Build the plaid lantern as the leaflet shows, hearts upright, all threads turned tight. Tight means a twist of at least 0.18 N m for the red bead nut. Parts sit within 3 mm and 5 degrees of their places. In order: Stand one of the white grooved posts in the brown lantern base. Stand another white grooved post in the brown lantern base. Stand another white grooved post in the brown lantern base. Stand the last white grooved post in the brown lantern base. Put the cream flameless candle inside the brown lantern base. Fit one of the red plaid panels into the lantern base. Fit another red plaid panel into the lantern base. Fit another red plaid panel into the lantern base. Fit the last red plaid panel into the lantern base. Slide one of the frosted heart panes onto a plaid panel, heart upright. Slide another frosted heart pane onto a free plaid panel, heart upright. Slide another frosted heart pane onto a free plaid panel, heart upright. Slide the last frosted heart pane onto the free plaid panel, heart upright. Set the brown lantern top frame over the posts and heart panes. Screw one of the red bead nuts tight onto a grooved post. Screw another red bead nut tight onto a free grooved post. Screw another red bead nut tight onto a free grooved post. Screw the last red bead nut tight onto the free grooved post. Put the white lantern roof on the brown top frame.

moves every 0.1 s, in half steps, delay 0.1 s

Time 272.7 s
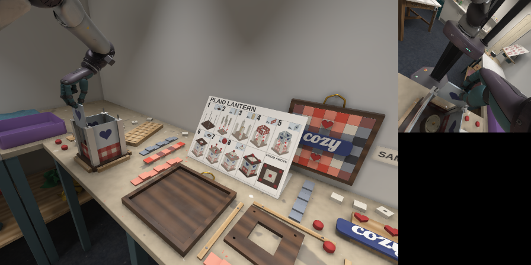C524 R390552418492599490436487424000t515541625i524554625m507555625r490543556l478542551e417470366

R501586497t501513495m499495497
R499586498m499495498
R499576498i499494498
R499554498
R501534497t501512496
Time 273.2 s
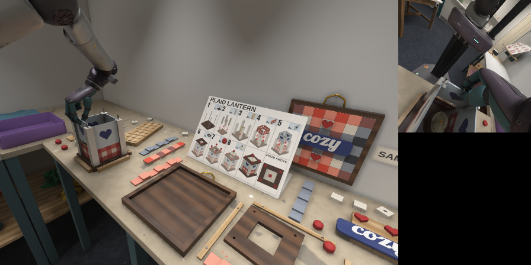C524 R390568418492599490436487424000t515541624i523555625m506555625r490543556l478542551e420478370

R501516497
R501506497
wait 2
Rt501506498i499497499m500497499
R501498497t500499500i500499500m500499500
Rt500498500i500502500m500502500
